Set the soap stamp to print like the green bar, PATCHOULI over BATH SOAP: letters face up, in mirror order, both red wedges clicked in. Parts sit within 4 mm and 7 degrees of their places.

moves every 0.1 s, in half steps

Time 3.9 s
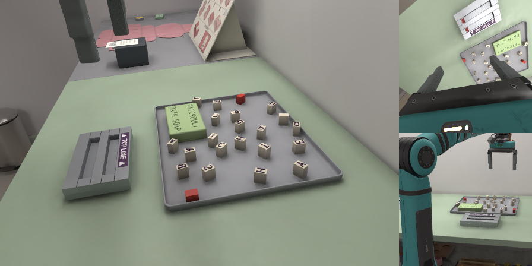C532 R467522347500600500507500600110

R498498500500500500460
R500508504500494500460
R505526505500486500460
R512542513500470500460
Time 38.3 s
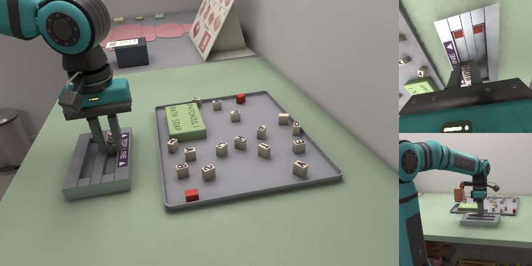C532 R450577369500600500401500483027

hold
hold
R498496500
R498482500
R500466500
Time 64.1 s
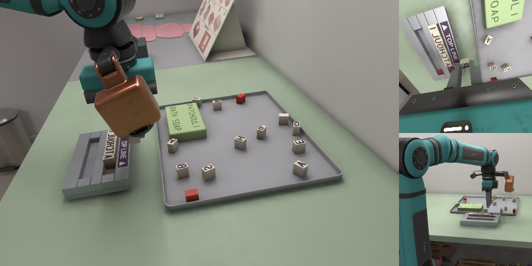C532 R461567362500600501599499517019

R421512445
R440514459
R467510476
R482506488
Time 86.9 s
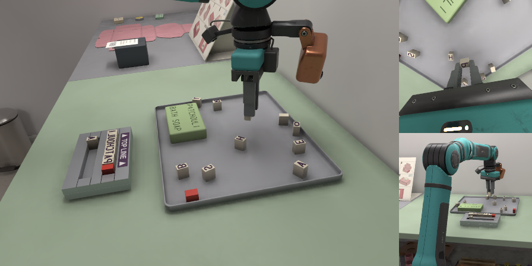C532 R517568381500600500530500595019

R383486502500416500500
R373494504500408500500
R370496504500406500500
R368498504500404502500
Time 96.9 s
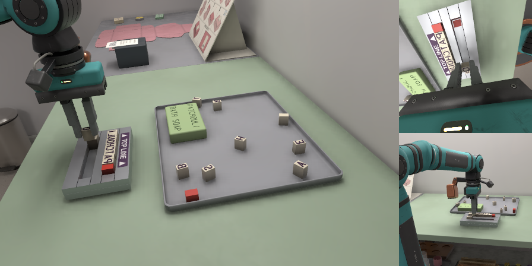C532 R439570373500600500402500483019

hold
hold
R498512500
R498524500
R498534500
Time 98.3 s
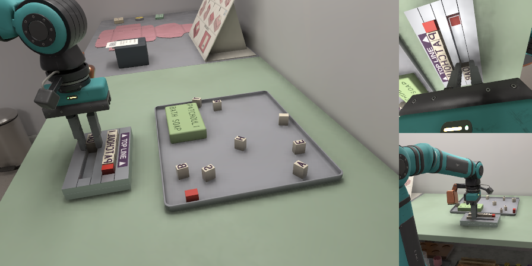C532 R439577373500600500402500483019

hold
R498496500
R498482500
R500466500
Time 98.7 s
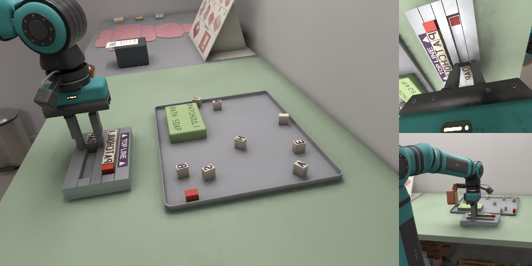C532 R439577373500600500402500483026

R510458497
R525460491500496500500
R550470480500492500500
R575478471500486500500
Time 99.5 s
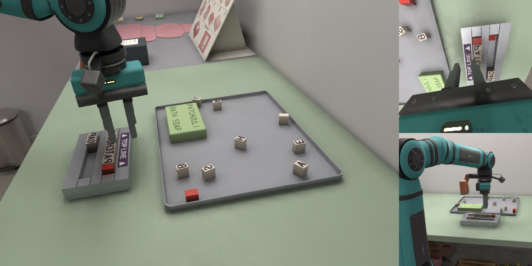C532 R461569365499600500405500469026

R634500445500476498500
R631502447500474498500
R623508450500476498500
R609516456498478498500
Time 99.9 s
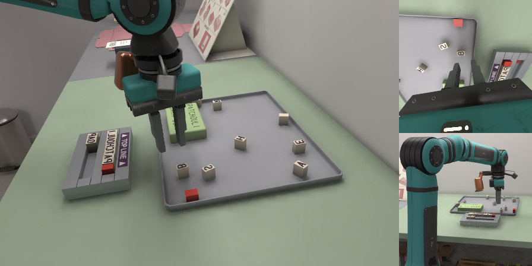C532 R483569356499600501410500455026

R586526465498484498500
R561530474498488498500
R534522486
R515510494
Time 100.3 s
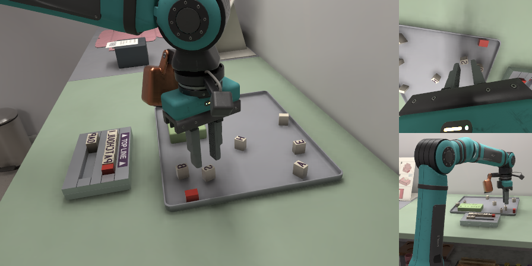C532 R496574351500600500414500448026

hold
hold
R498508502
R498516502
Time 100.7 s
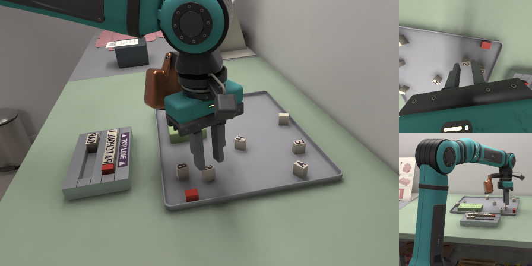C532 R497575351500600500414500448026

R498528502
R498532500
R498524500
hold
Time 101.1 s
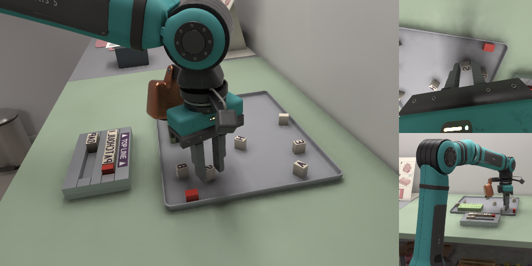C532 R497580351500600500414500448026

hold
hold
R498498500502500500474
hold
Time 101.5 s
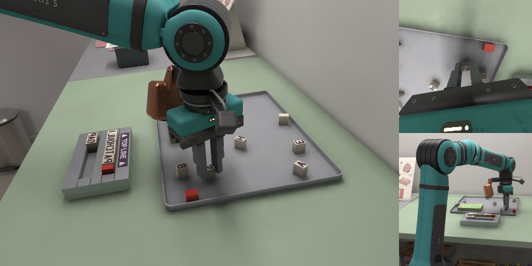C532 R497580351500600500414500448019

hold
hold
R498486502
R498466502
R492444503
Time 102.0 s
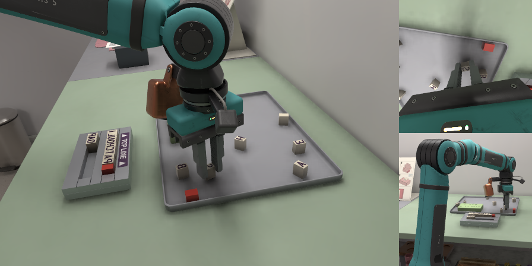C532 R497579351500600501414500448019

R483432506498502500500
R461436513498508500500
R438448520500512500500
R409466529500518500500
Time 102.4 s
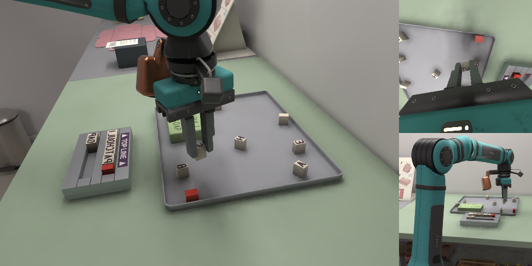C532 R492569353500600500413500451019

R388482536500520500500
R372492542500524500500
R365496545500524502500
R363496545502524502500
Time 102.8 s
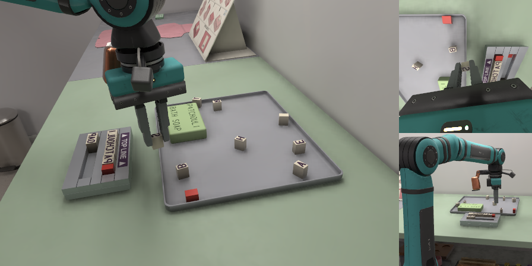C532 R472567359500600500407500463019

R363498545500524502500
R370500542500524500500
R380506539500522500500
R399510533502518500500
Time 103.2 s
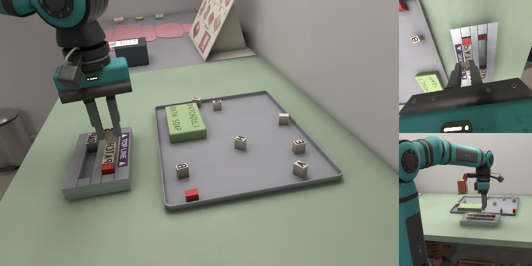C532 R450567366500600499403500476019

R423514526502514502500
R448512517500510502500
R473508509
R488502503500502500500
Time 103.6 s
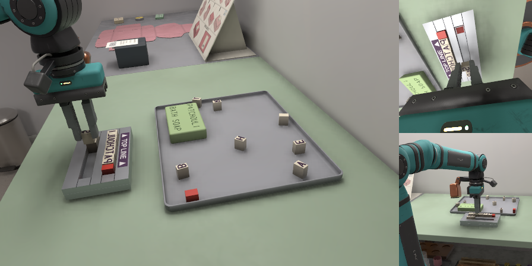C532 R440569369500600500402500482019

hold
R498498500
hold
R498500500
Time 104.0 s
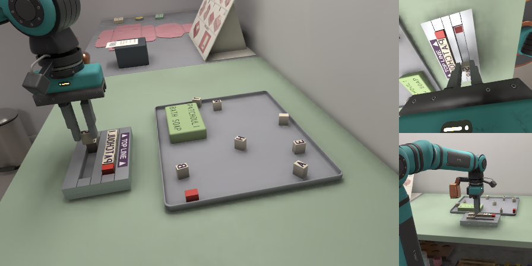C532 R439570369500600500402500483019

R496514502
R496526502
R497534504
R499532504
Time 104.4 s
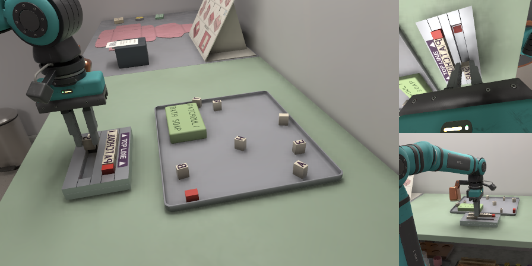C532 R439574370500600500402500483019

R499526504
R499520504
R498510502
R498504500500500500510
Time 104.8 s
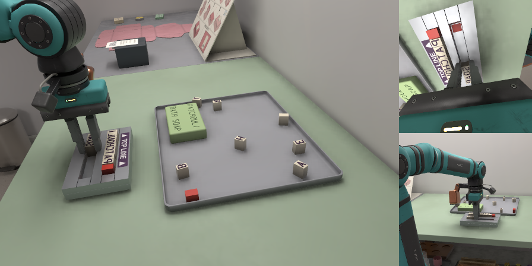C532 R439577370500600500402500483019

R496500500500500500507
hold
hold
R498494500
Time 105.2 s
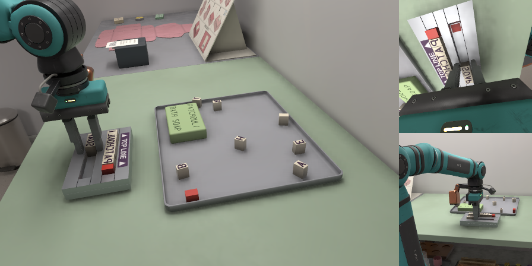C532 R439578370500600500402500483026

R500482500
R502466500
R512458502500502500500
R529460506500504500500
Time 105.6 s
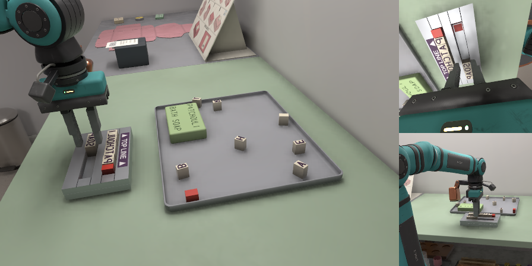C532 R440573371500600500401500483026

R560470515500508500500
R591478521500510500500
R624488527500512500500
R647494532500514500500
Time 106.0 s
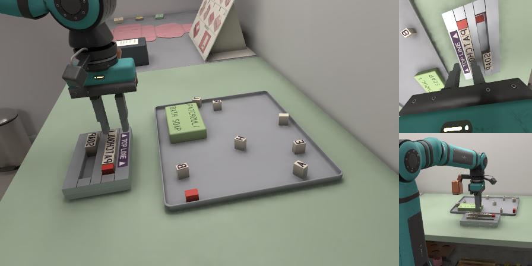C532 R456569374499600500401499489026

R660498537500516498500
R664498538500518498500
R664498538500518498500
R666498536500518498500
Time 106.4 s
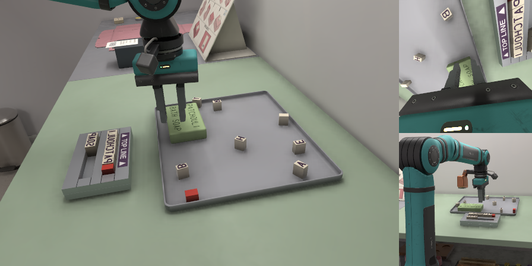C532 R484569381499600500400499499026

R666498536502516498500
R666498536502516498500
R666500538502516498500
R664502536500518498500
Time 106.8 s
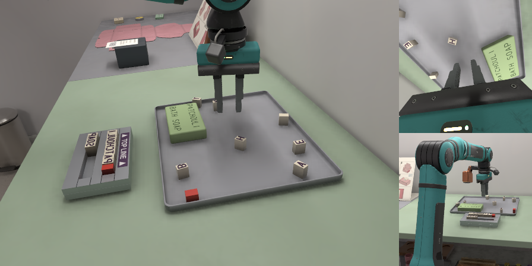C532 R512569387499600500400499509026

R651508534500516498500
R635516530500514498500
R606524523500510498500
R579528516500508498500
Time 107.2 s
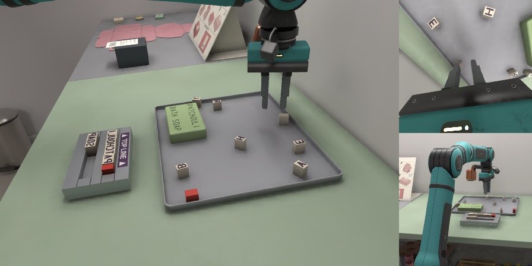C532 R534573392499600500401499517026

R545522508
hold
hold
hold
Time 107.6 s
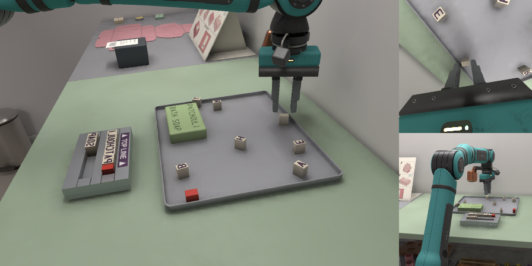C532 R538575393500600500402500518026

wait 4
R498496498
hold
hold
R500504496
R499512494
R500524496
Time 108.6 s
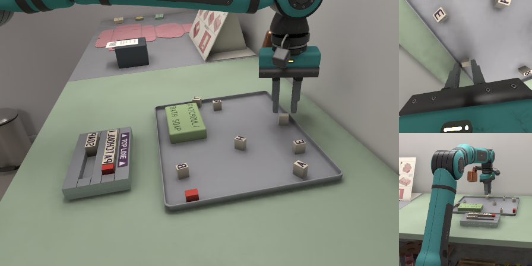C532 R538576393500600500402500518026

R498530498
R498524498
R498512498500500500474
hold
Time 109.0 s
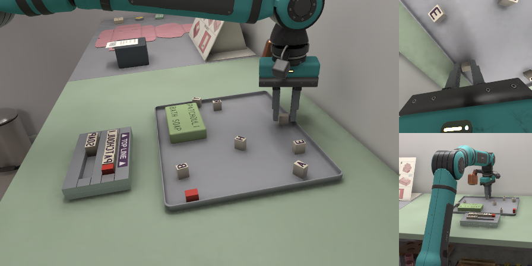C532 R538580392500600500402500518019

hold
hold
R498494500
R498476500
R496454499
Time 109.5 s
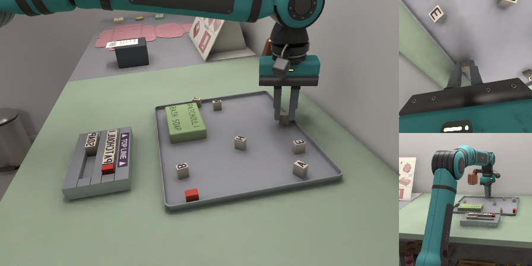C532 R538579392500600500402500518019

R485436496500498500500
R467432490500496500500
R436442484500494500500
R406456475500490500500
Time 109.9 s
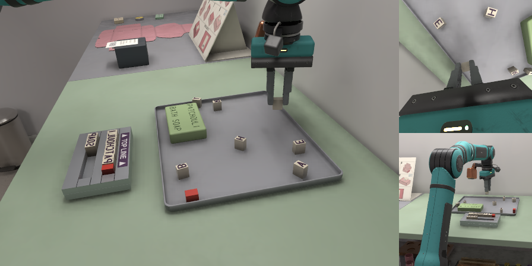C532 R532569391500600500401500516019

R373474465500488500500
R352486460500486500500
R338494458500484500500
R331496457500482502500
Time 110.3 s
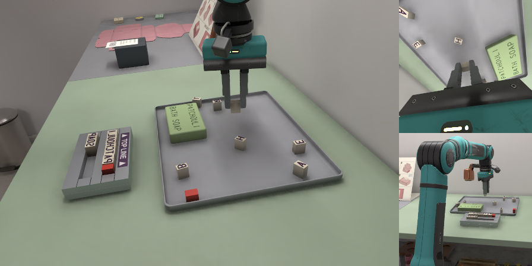C532 R508566384501600500400501507019

R331498457500482502500
R331498457500484502500
R331498457500484502500
R331498457500484502500
